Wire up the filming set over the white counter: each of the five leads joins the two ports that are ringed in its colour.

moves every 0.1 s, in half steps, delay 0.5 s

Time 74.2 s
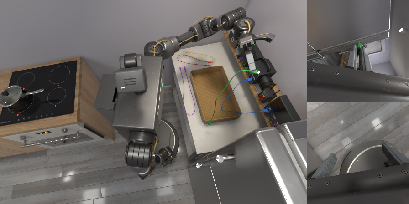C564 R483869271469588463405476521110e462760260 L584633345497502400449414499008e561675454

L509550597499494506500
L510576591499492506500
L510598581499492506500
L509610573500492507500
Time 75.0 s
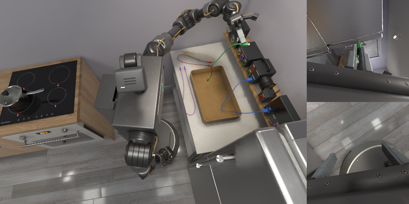C564 R483869271469588463405476521110e462760260 L587642386506499400455411498008e533681480

L511614570500490507500
L513614571499488509500
L518612574497484512500
L523608577496478518500
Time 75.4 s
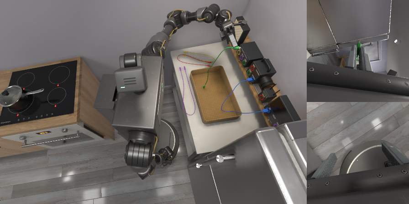C564 R483869271470588463405476521110e462760260 L589666402512499401460409496008e513683489

L530604581495472520500
L537602581494468522500
L548606576493464524500
L558608570490462524500
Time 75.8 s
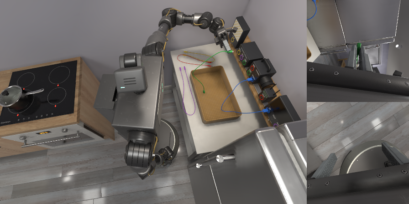C564 R482869271469588463405476521110e462760260 L591686414518499402464407494008e507683491

L569608560487460522500
L573604554486460519500
L568590542487466518500
L554568530490474513500
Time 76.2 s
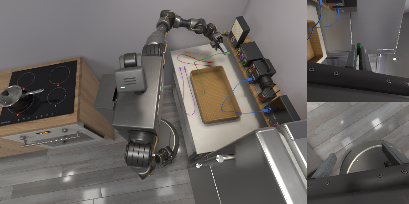C564 R482869271470588463405476521110e462760260 L597709432538499407479402493008e502690490

L533540515493484508500
L514514504498492503500
hold
hold
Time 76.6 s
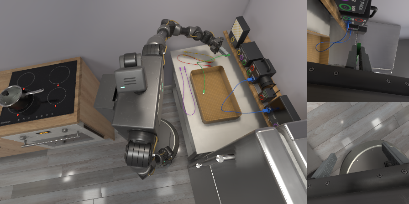C564 R483869271470588463405476521110e462760260 L610730444560498420495400498008e505705484

hold
L518500478e516500496
L534498455
L551498435
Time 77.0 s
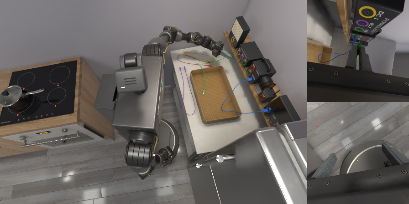C564 R483869271469588463405476521110e462760260 L616737447567498426499400502008e506710481

L553498432
L549498443
L539498463
L531500484
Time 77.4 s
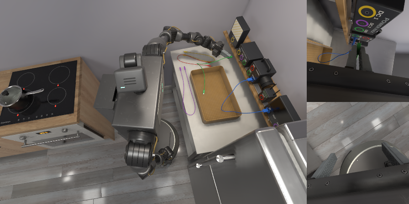C564 R483869271470588463405476521110e462760260 L616737446567499426500400502008e507710481

L524500496
L521500501
L518498501
L520498503
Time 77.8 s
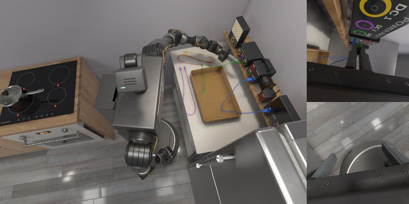C564 R483869271469588463405476521110e462760260 L626737434567498426499400502008e516713476

L526496504
L523498505500502500500
L517498503499506502500
L515498502498496503500
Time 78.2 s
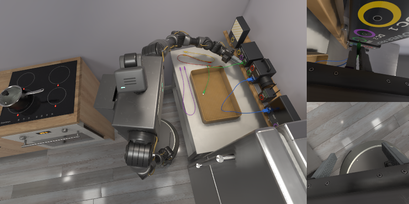C564 R483869271469588463405476521110e462760260 L632737432567499426500400502008e522714473

L516498500499486502500
L516498500500488496500
L515498502502498489500
hold
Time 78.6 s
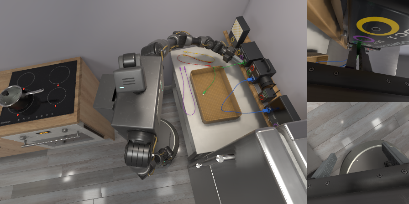C564 R482869271470588463405476521110e462760260 L633737432565499424500400501008e525712472

hold
hold
hold
hold
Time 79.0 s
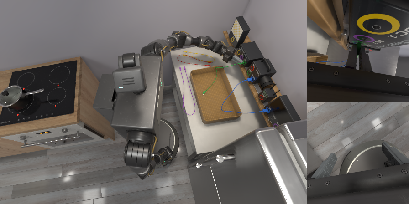C564 R482869271470588463405476521110e462760260 L633737432568499427501400502008e523714472

L520496503500498500500
L524496503501498503500
L526496504500502504500
L526496504498502503500
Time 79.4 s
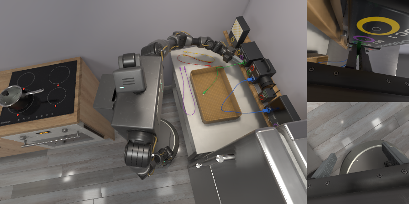C564 R482869271470588463405476521110e462760260 L633737432567498425498400501008e524714472

L527498502498494503500
L527498502499484502500
L527498502500486496500
L524498503502494489500
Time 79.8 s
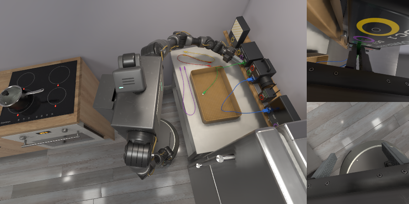C564 R482869271470588463405476521110e462760260 L633737432566499425500400501008e526713472

L515498502501500494500
L507498500500498500500
hold
hold
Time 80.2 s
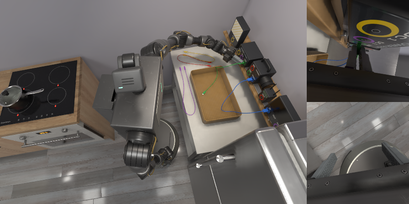C564 R482869271470588463405476521110e462760260 L633737432567500426502400502008e524714472

L508498498
hold
hold
L502498497
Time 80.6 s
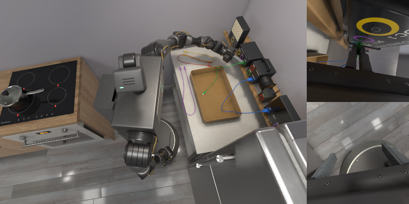C564 R482869271470588463405476521110e462760260 L633737432567499425500400502008e523714472

L498498496
hold
hold
hold
L499498497500502500513
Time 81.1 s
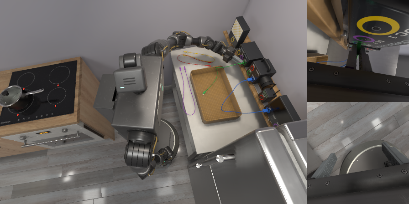C564 R482869271470588463405476521110e462760260 L633737432567499426500400502008e523714472

hold
L501498498
L496500502500500500500
L483500516
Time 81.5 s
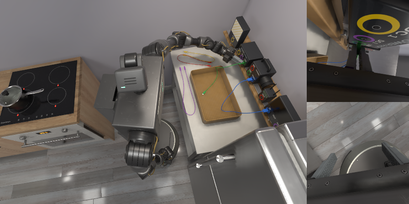C564 R483869271469588463405476521110e462760260 L633737432568499426500400502008e522714472

L463500529
L441500535
L425500534
L423500526e429482536
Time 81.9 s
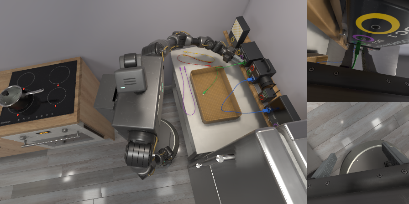C564 R482869271469588463405476521110e462760260 L633737432567499426500400502021e523714472

L435498519
L460500508
L485500502
hold
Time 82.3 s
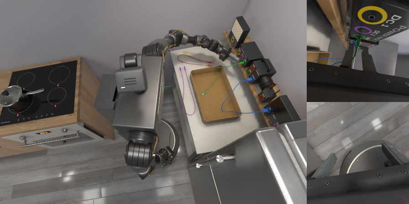C564 R483869271469588463405476521110e462760260 L625737437567499426500400502021e516713476

hold
hold
L482506491508514498505
L465514481519528495500
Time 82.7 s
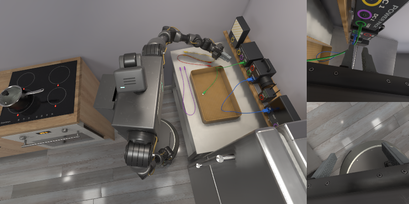C564 R482869271470588463405476521110e462760260 L614737440567499426500400502021e504710482

L450522474527540493500
L440526471533546492500
L436528470535550493500
L433528471536552491500
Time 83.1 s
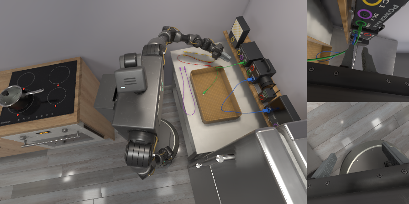C564 R483869271469588463405476521110e462760260 L614737440567499426500400501021e505710482

L432528473536552491500
L434528474536552491500
L437528476536552491500
L442528476537552490500
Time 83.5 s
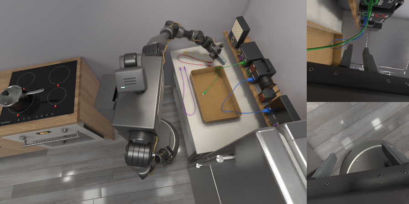C564 R483869271469588463405476521110e462760260 L604741435545511412493402484026e509702484

L445528478536552487500
L450528479535552484500
L452528478535552481500
L456528480536552480500
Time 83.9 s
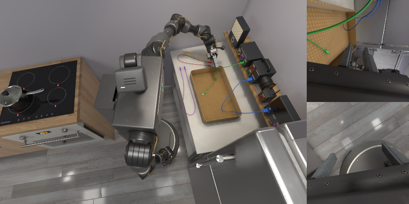C564 R483869271469588463405476521110e462760260 L591747430515531406478408466026e519691485

L462528482534550479500
L469528481532550478500
L472528481532550475500
L475526483530550474500e529482483
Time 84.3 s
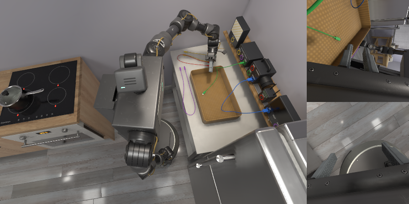C564 R483869271469588463405476521110e462760260 L580753425486554417454423457026e532681480

L482524484528548473500e525482482
L487524483524550472500e530486478
L494524480519552472500e532492475
L497526477517552473500e530498474
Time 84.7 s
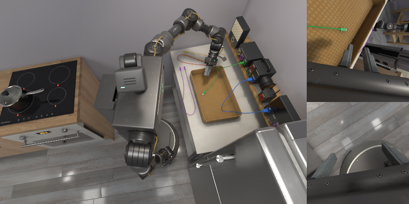C564 R483869271469588463405476521110e462760260 L574759422472574439429441461026e538678477

L505524477513552471500e533498473
L510524476508554472500
L515522476505554473500
L518522474502556473500
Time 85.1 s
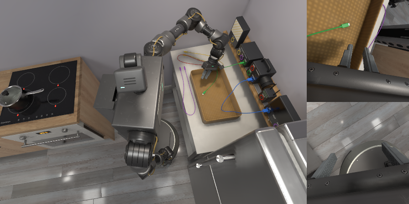C564 R483869271470588463405476521110e462760260 L571764418471588462410461481026e543675473

L521520473499556474500
L524520472498554476500
L521518477499548478500
L516514482499538483500
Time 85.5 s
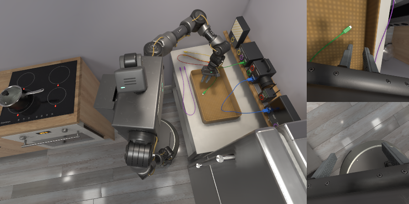C564 R483869271469588463405476521110e462760260 L572768414476594477403478509026e548675469

L509508489499522490500
hold
hold
hold
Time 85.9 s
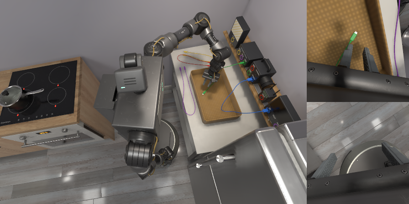C564 R483869271469588463405476521110e462760260 L576772409486598484411494545026e553676464

L498498496489504491510
L497494493480510483500
L492492493469516474500
L492490490465520469500
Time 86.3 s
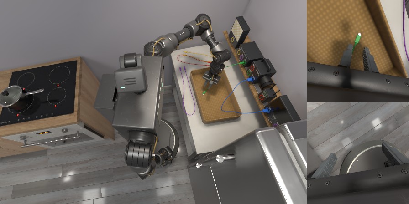C564 R483869271469588463405476521110e462760260 L578774407490598485417500556026e554677462

L490488489463522468500
L494488491466524475500
L502498497484522495500e487496511
L511508505507520516500
L518514509524512533500
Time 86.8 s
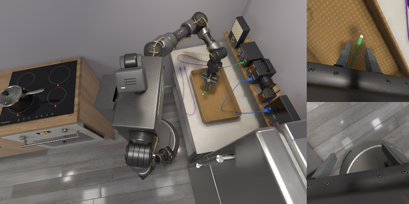C564 R483869271469588463405476521110e462760260 L577773406500596472423518561036e544679472

L519514511533504539500
L513510513532500536500
L507506511526500527500
L503502507516498517500
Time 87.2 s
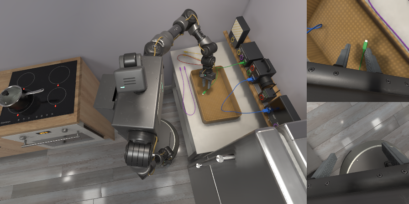C564 R482869271470588463405476521110e462760260 L576771405504590456436536568036e540679475

hold
L500500500502500501500
hold
hold
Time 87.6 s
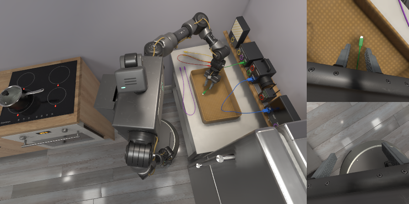C564 R483869271469588463405476521110e462760260 L579774407481595474433507574036e555677461

L499528502492498509500
L498556503485494517500
L496570502482494517500
L494564499484494514500
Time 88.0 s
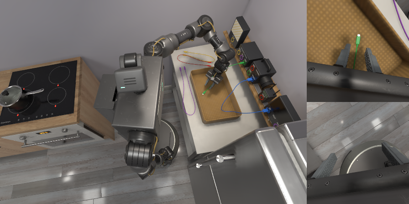C564 R483869271469588463405476521110e462760260 L580774408477595478433501574036e557677459

L492548493490496508500
L489536491497498505500
L491528488
L490528489500500500500
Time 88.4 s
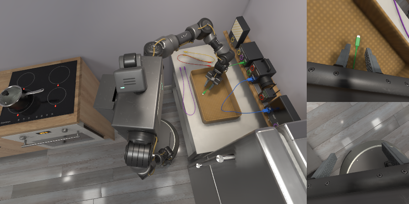C564 R482869271470588463405476521110e462760260 L579781408471591472431500573036e558681458

L494518494
hold
hold
L498502499500500500464
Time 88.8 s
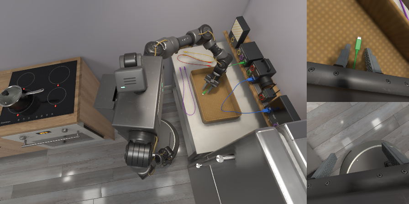C564 R482869271470588463405476521110e462760260 L578790407466588466430500571036e558689454

hold
hold
hold
hold
hold
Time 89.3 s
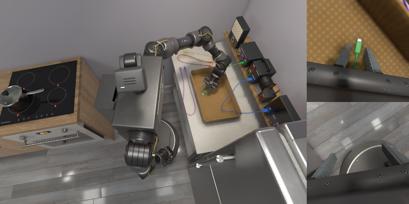C564 R482869271470588463405476521110e462760260 L577793406466588466430501571036e558691453

hold
hold
hold
L501472498
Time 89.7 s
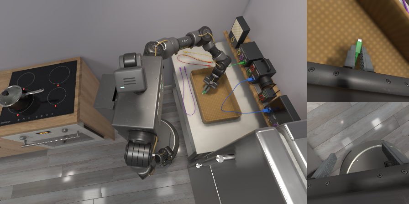C564 R482869271470588463405476521110e462760260 L577793406466588466430500571012e558691453

L500440496e495458523
L498410487501494494500e487440541
L495398474505486489500
L491400453508476479500
L495412436509468473500
L501438426515460472500
L514464422522454476500
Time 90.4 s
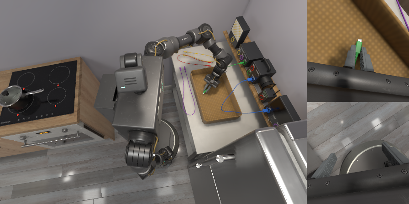C564 R483869271469588463405476521110e462760260 L577783405468588466429501570012e557685457

L529500426527452483500
L539532435529452492500
L547564449532454501500
L552582461532458505500e563536365
